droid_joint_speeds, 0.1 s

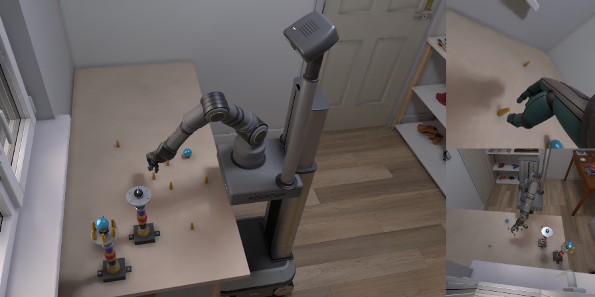R joints -27 37 -28 121 -58 21 123, 457 -83 81, 0 0 -100, 45 -89 0, 16, tips 12 19 105, 13 59 105, 5 37 63. Torso joints 573. Base. Camera 467 1190 1453, -17 -69 -70, -98 19 5

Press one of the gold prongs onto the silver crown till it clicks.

[0.01, 0.00, 0.01, 0.00, -0.01, 0.00, 0.00, 0.80, 0.000, 0.000, 0.000, 0.000, 0.000, 0.000, 0.000, 0.000, 0.000, 0.000, 0.000, 0.000, 0.00]
